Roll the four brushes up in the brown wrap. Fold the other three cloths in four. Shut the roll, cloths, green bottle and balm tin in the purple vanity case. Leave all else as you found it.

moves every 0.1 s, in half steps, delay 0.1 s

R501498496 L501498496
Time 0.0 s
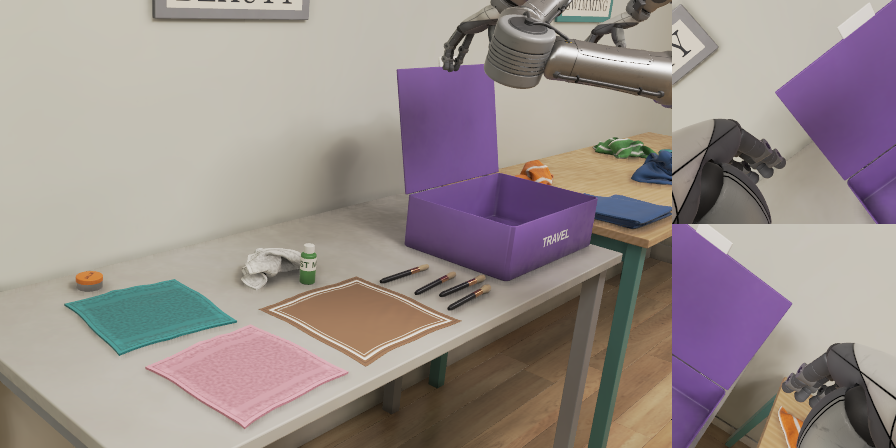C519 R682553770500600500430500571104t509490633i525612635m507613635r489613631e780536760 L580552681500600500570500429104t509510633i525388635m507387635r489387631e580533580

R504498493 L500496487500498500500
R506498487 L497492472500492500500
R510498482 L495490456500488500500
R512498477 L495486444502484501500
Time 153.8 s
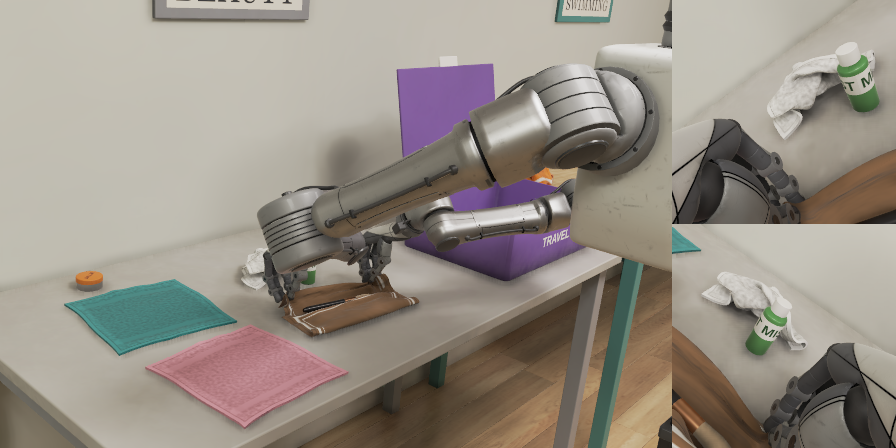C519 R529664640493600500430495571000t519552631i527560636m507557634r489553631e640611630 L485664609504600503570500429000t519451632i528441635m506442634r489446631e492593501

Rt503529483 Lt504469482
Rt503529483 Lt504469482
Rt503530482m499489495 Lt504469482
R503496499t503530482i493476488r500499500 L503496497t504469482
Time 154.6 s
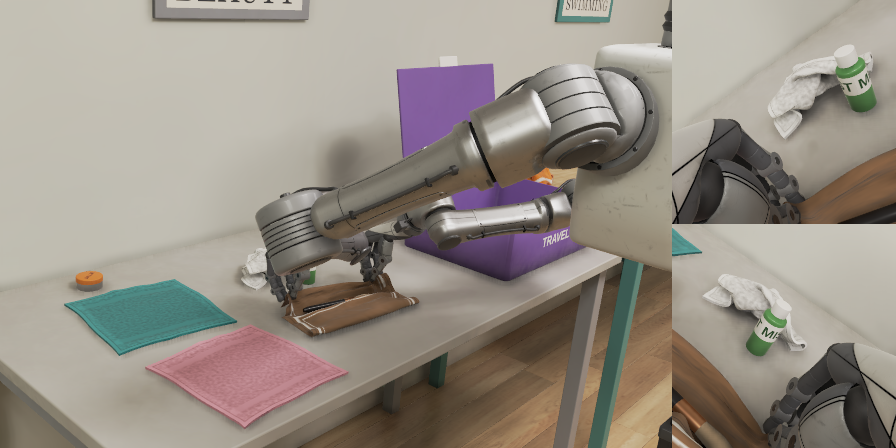C519 R530663639493600501430494571000t519552632i527559636m506557635r489552631e641611630 L487662607503600505570501429000t519451632i528441635m506442634r489446631e492593499

R513486487501500503500t504530482 L522484484503500503500t504469482
R513486487t504530482 L520482483t504469482
R513488487502500501500t504530482 L518484483501500503500t504469482
R509488490502500501500t504530482 L516486484t504469482
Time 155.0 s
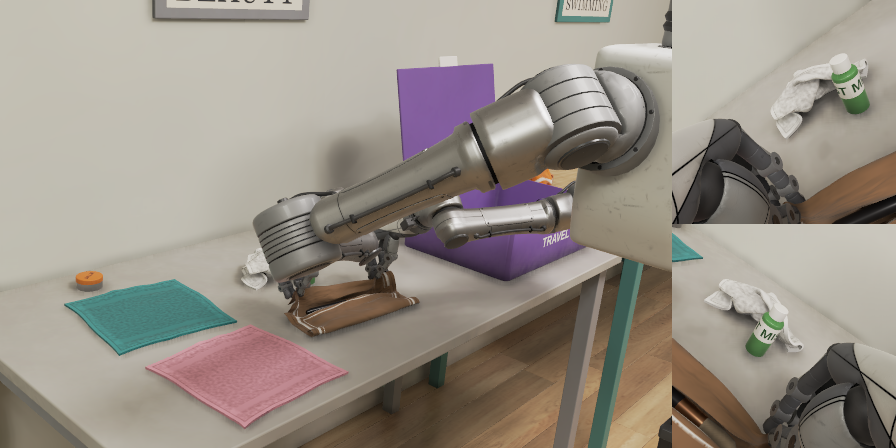C519 R533660636491600502430493571000t519552632i527559636m506557635r489552631e643612630 L491659603501600506570504429000t519451632i528441635m506442634r489446631e491594495

R507492492t504530482 L514490488502500501500t504469482e497496495
R506494496t504530482 L509492492t504469482
Rt504530482 Lt504469482
R503498499t504530482 Lt504469482
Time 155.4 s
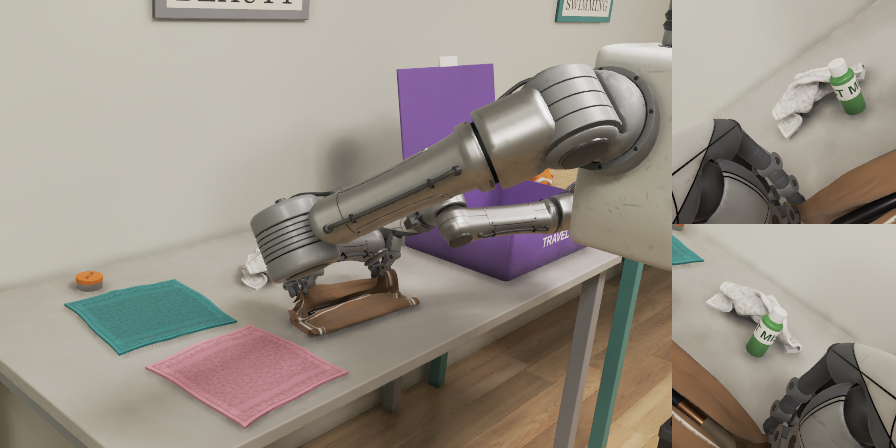C519 R533659635491600502430492571000t519552632i527559636m506557635r489552631e644612630 L493657602500600507570505429000t519451632i528441635m506442634r489446631e491593493

Rt504530482 Lt504469482
Rt504530482 Lt504469482
R506498496501500503500t504530482 L508496494501500503500t504469482
R512496489503500503500t504530482 L518496485503500503500t504469482
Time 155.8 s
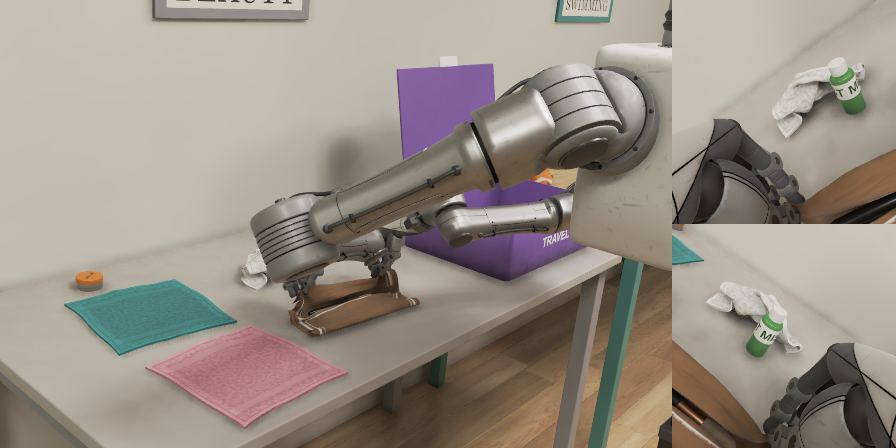C519 R534659635491600502430492571000t519552632i527559636m506557635r489552631e645612630 L493657601500600507570505429000t519451632i528441635m506442634r489446631e491593493

R519494481503500503500t504530482 L528496473504500506500t504469482
R524494476505500504500t504530482 L535496465506500506500t504469482
R526496473504500506500t504530482 L537496464508500507500t504469482
R526496473504500506500t504530482e521510492 L537498464508500507500t504469482e507516471
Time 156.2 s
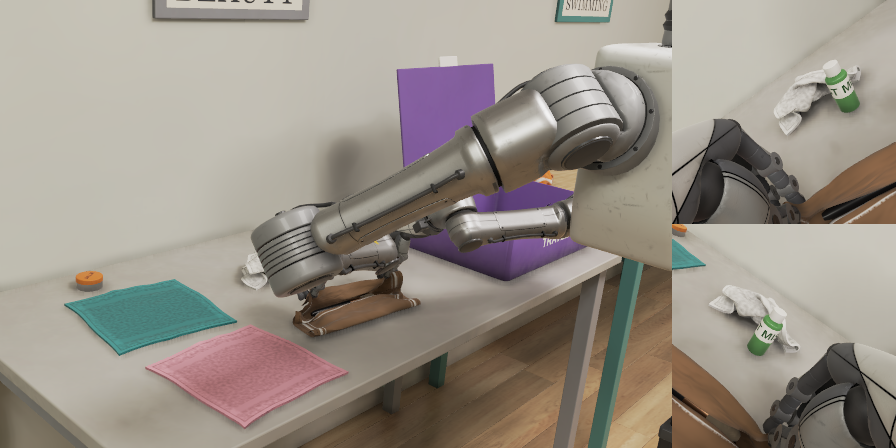C519 R538658631488599505430488570000t519551632i527559636m506557635r489552631e649615628 L499656595496599512570512429000t519451632i528441635m506442634r489446631e493597486

R524496476504500506500t504530482e519508494 L534500467506500506500t504469482
R523500480507500504500t504530482e520510492 L531502470504500506500t504469482
R521502480507500504500t504530482e518510489 L528504473504500506500t504469482
R522504478504500506500t504530482e521512488 L528504473506500506500t504469482
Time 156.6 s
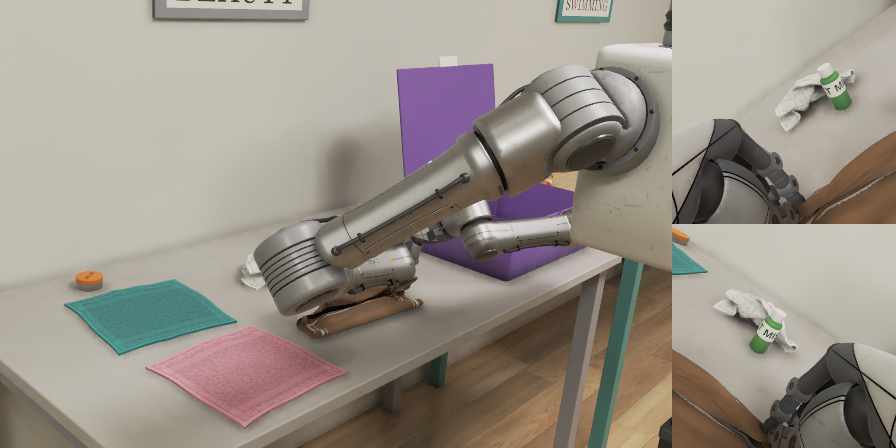C519 R542658626484598509431482570000t519551632i527559636m506557635r489552631e654617626 L505657589491598516569518430000t519451632i528441635m506442634r489446631e494600481

R521504482504500506500t504530482e521512488 L528504473506500506500t504469482
R520504483506500506500t504530482e519510487 L523506476504500506500t504469482
R518502485t504530482e516508490 L519506481503500505500t504469482
R514504488503500503500t504530482e511506491 L515504486503500503500t504469482
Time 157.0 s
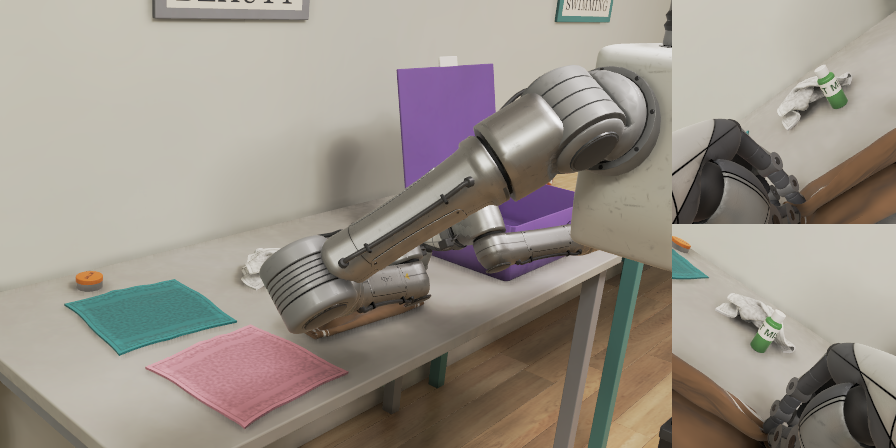C519 R546659623480597513431477569000t519551632i527559636m506557635r489552631e659619624 L509658584487597520568524431000t519451632i528441635m506442634r489446631e497603476

R509502492503500503500t504530482e506504496 L512502489t504469482
Rt504530482 Lt504469482
Rt504530482 L501500498t504469482
Rt504530482 Lt504469482
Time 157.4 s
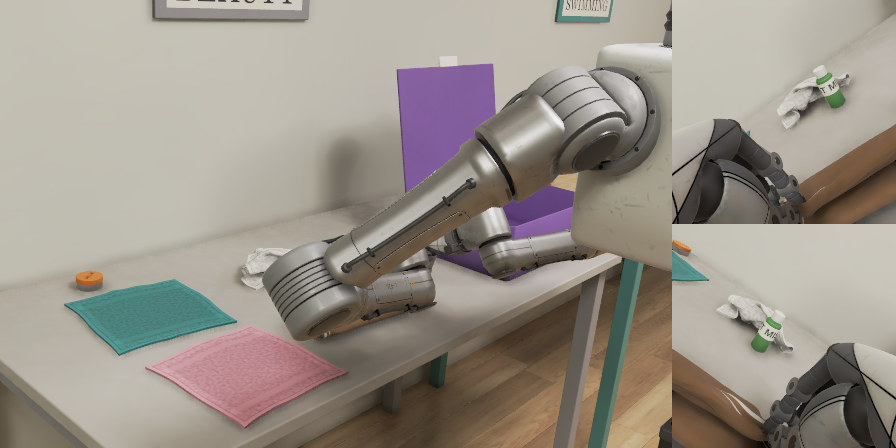C519 R547659622479597514432475569000t519551632i527559636m506557635r489552631e660620623 L511659583487597521568524431000t519451632i528441635m506442634r489446631e497604475

Rt504530482 Lt504469482
Rt504530482 L503498499t504469482
R505500497501500503500t504530482 L505498497503500503500t504469482
R509500492504500506500t504530482 L509500492504500506500t504469482
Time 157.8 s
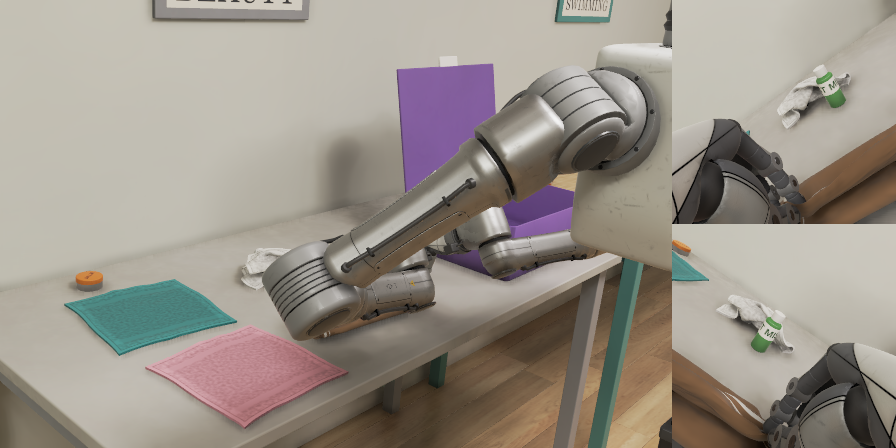C519 R547659622478597514432475569000t519551632i527559636m506557635r489552631e660620623 L511659583486597522568525431000t519451632i528441635m506442634r489446631e498604475

R514502488508500507500t504530482 L513502485508500509500t504469482
R518502485511500510500t504530482 L517504480511500510500t504469482
R519502481513500513500t504530482 L519504479515500513500t504469482
R521504480514500515500t504530482 L522506478514500515500t504469482
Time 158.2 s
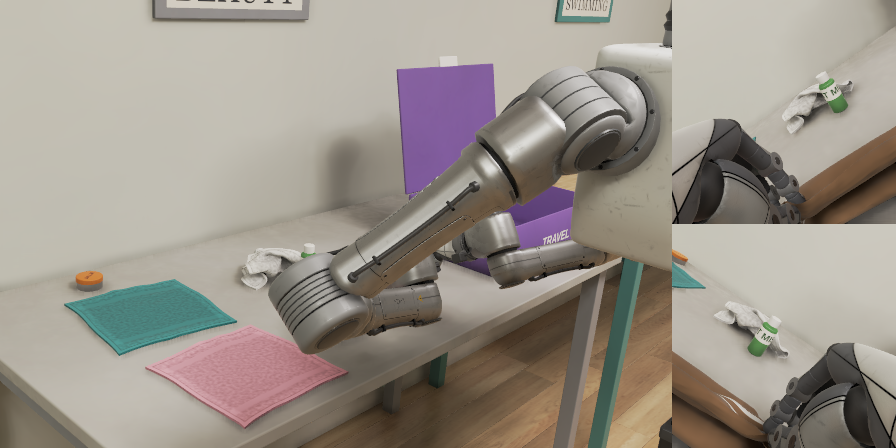C519 R550660619472594521434465566000t519551632i527559636m506557635r489552631e665622619 L513659580479593529566535434000t519451632i528441635m506442634r489446631e501608470

R519506481514500515500t504530482 L521506480514500515500t504469482
R518506483514500515500t504530482 L521506482513500513500t504469482
R518508485513500513500t504530482 L518508483513500513500t504469482
R518510485511500512500t504530482e517506487 L516510484513500513500t504469482e514512488
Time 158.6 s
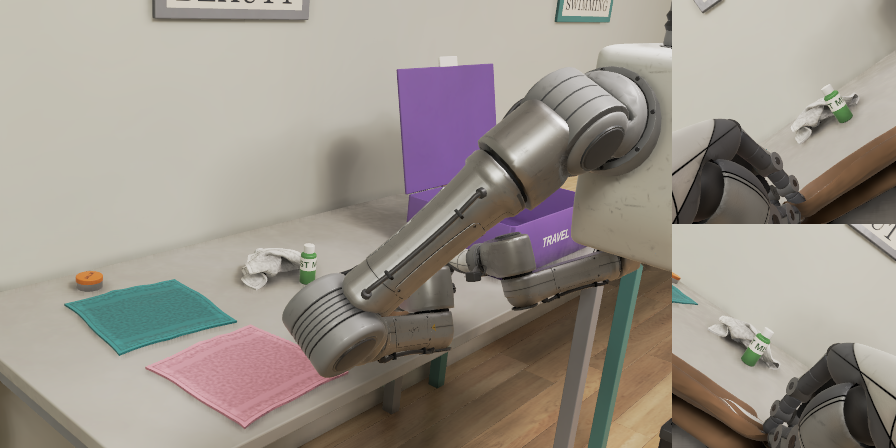C519 R553661616463588531438452562000t519551632i527559636m506557635r489552631e671625614 L517661576470588537562548438000t519451632i528441635m506442634r489446631e506613466

R515510486511500512500t504530482 L515512486513500513500t504469482
R515512486513500513500t504531482 L515514486511500512500t504469482
R515514486511500512500t504531482 L515516486511500510500t504469482
R513514485511500510500t504531482 L513514487511500510500t504469482
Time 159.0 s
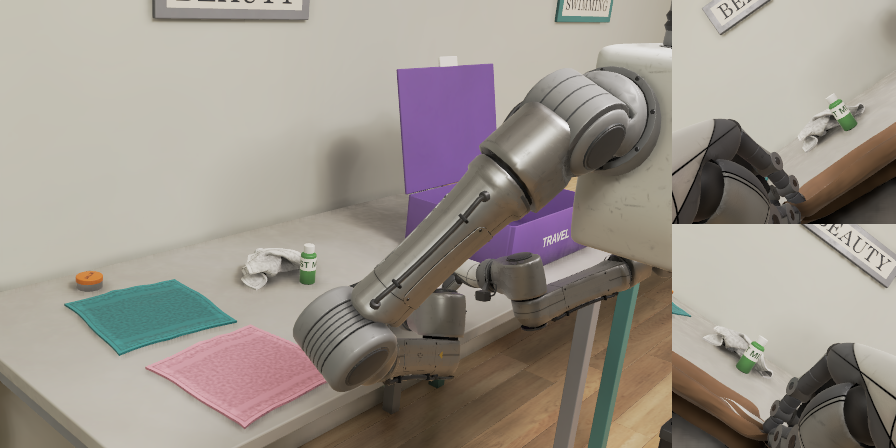C519 R556663613456581538443442558000t519551632i527559636m506557635r489552631e674627611 L519663574463581545557558442000t519451632i528441635m506442634r489446631e510616463

R512512489510500509500t504531482 L512514489510500509500t504469482
R509510492508500509500t504531481i493476488 L509510490508502507500t504469482
R506506496t504531481 L506506494505502504500t504469482
Rt504531481 L503504497501500503500t504469482
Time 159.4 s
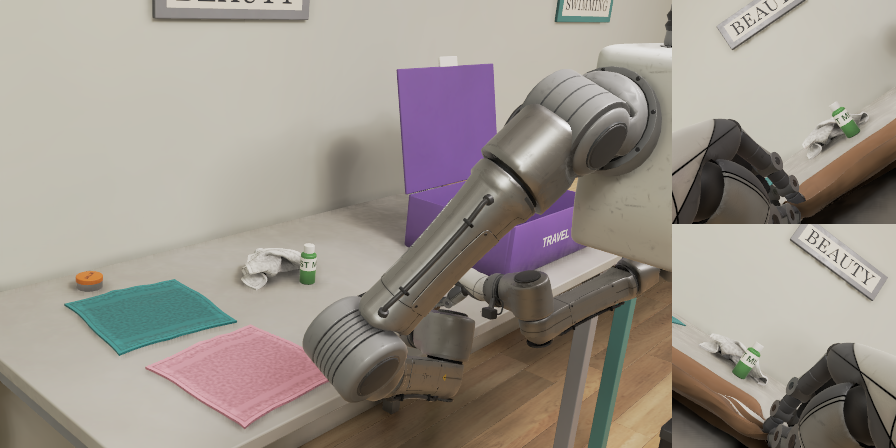C519 R557666612451577542446436555000t519551632i527559636m506557635r489552631e675628609 L521666572459576550554564445000t519451632i528441635m506442634r489447631e512617462

Rt504531481 Lt504469482
R503498499t504531481 Lt504469482
Rt504531481 Lt504469482
Rt503528484i493477490m499490495 Lt503471484i493520490
Rt501515493i495486494m500495498r500504500 Lt501484493i495513495m500505498r500497500
R503500499t499498500i497496498m500501500r500507500 Lt499501500i497503498m501500500r500494500
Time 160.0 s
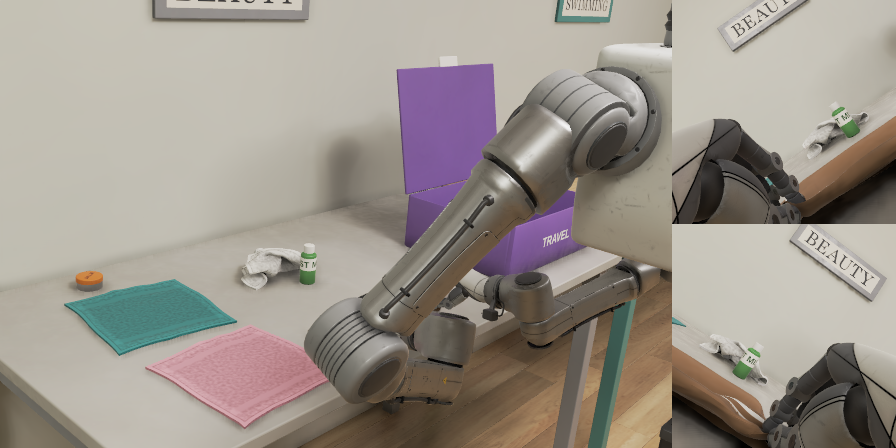C519 R557666612451577542446436555000t519551632i527559636m506557635r489552631e676628608 L521666572458576549554564446000t519451632i527441635m506442634r489446631e512618462

Rt498490502i498501499m501503500r500508500 Lt498508503i498499500m501498501r500493500
Rt498488502m500504500 Lt498509503i497499500m501497501
Rt498490502i499500499 Lt498508502
Rt499494501i500503500m500503501r500503500 L503500499t499505500i499497500m500497500r500497500
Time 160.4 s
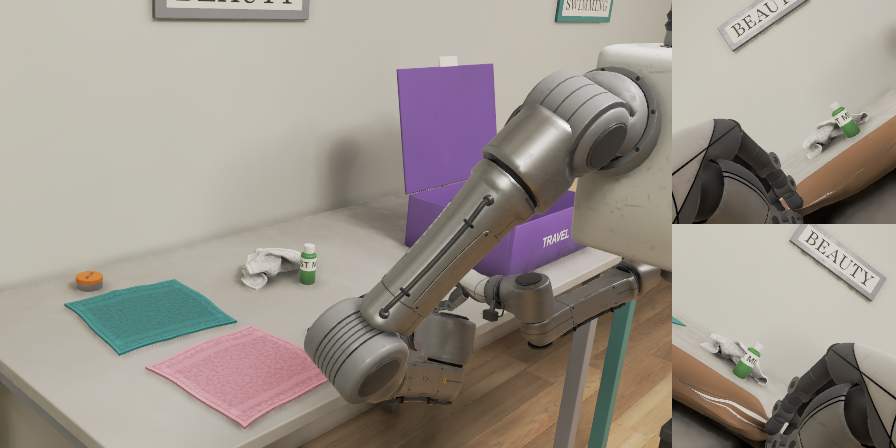C519 R558666612451577542446436555003t517541634i525560635m506560635r489560631e676628608 L521666572458576549554564446002t517458635i525440636m507440635r489439631e512618462

R501500498t500498500 L503500497i500498500
R503500499t500498500i500504500m500504500r500504500 L503500497i501498500
R503500497i500503500r500504500 L503500497t500502500i501497500m500497500r500497500
R506500496t500498500i500503500 L504500495t500502500m500497500r500497500
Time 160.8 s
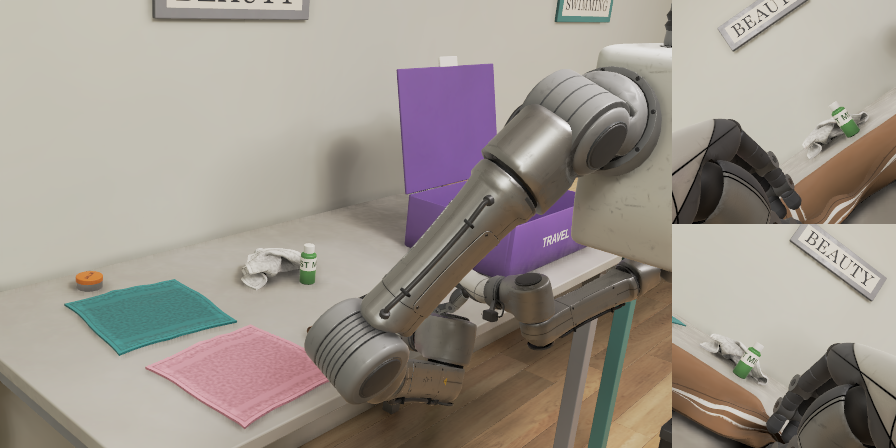C519 R558666611451577542446436555010t516537634i525563635m506564635r489564631e676628608 L521666572458576549554564446008t516462634i525437635m507438635r489437631e512618462

R506500496t499497500i500504500m500503500r500504500 L506500496t499504500i500495500m500495500r500495500
R506500496 L506500496t500502500i500498500m500498500r500498500
R506500496t499496500i500504500m500504500r500504500 L506500496t499504500i500496500m500496500r500496500
R507500492r500502500 L507498492t500502500i500498500m500498500r500498500
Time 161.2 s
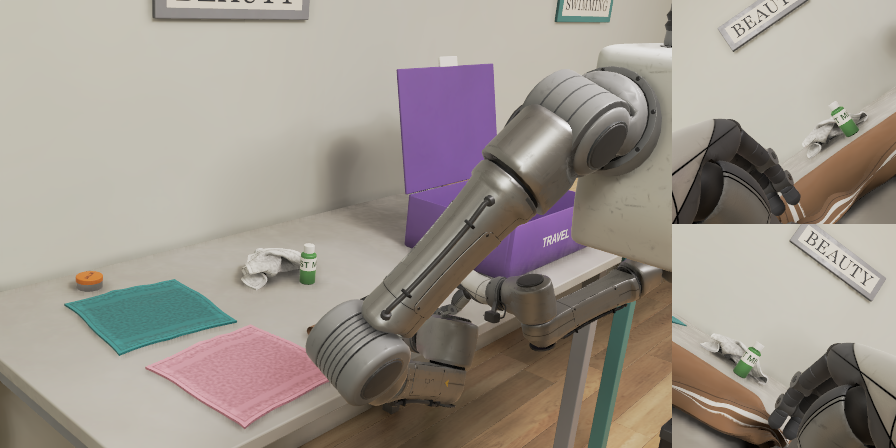C519 R558666611451577542446436555017t516534634i525567635m506567635r489568631e677628608 L522666571458576549554564446016t516465634i525433635m507433635r489432631e513618461

R513498487t500497500i500503500m500503500r500503500 L512496489t499504500i500496500m500496500r500497500
R518494483t500498500m500502500 L516496484t500502500i500498500m500498500
R521492480t500498500i500502500m500502500r500502500e511498497 L521494480t500503500i500497500m500498500r500498500e503500490
R522492478t500498500i500502500m500502500r500502500 L522492478m500498500r500498500e503500490
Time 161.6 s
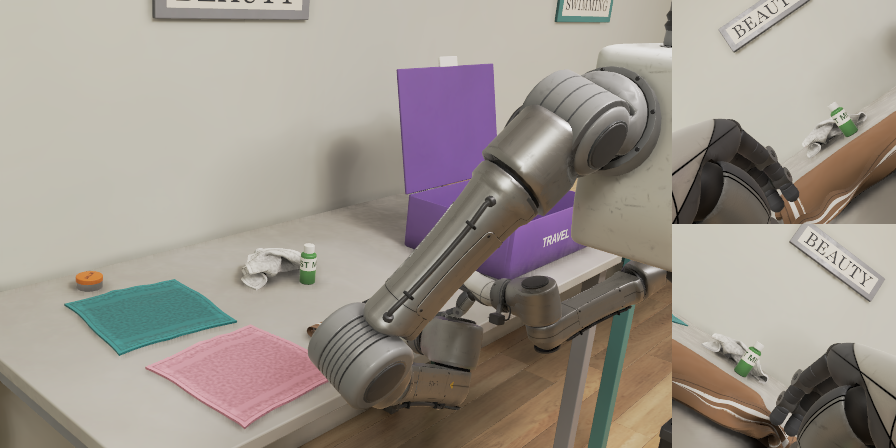C519 R561666608451577542446436555024t515531634i525571635m506571635r489571631e679628606 L525666568458576549554564446023t515469634i525430635m507429635r489429631e514618459

R519492481 L519490481t500502500i500498500r500498500e503500490
R515486486498500499500t500498500i500502500m500502500r500502500 L514488488499500497500t500502500i500498500m500498500r500498500
R506480494495500496500 L508482496496500494500
R500472500488498492500t500498500i500502500m500502500r500502500 L501472503492502487500t500502500i500498500m500498500r500498500
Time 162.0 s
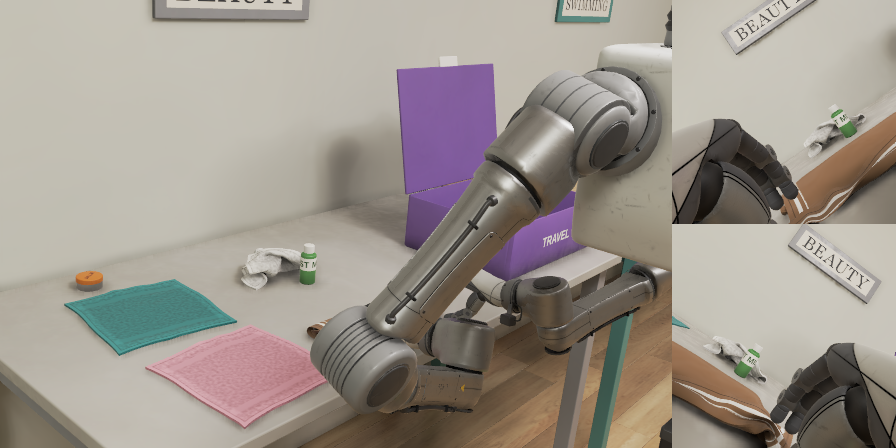C519 R565664604452577541446437555028t515529634i525573635m506573635r489574631e681628606 L528664565459577549555563445028t515471634i525427635m507427635r489427631e514618457

R495464503479496487500r500501500 L499462508488504479500i500499500
R494456500472496482500t500498500r500501500 L498456512484506472500t500502500i500499500r500498500
R492454499468494481500e481486532 L498454514481506469500r500499500e460466512
R489460501470494482500e473484538 L498460514481504469500e458466520
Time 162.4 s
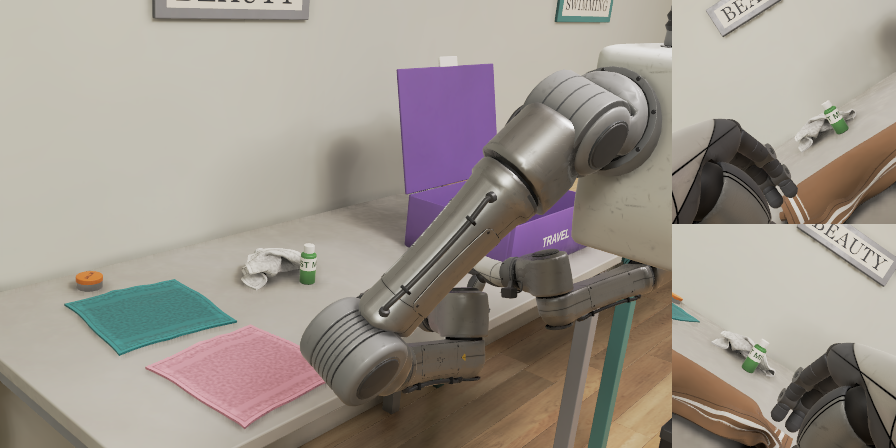C519 R563655604461589523437456564032t515527634i525575635m506574635r489575631e680626610 L528656567478589540563544436031t515473634i525426635m507426635r489425631e508612458

R485468501471496484500e468486534 L496466518484504472500
R480474502475498486500e464488528 L494474523487504475500
R473478504477498488500e455488528 L490478530488502477500
R469482505478498489500 L488482532490502480500
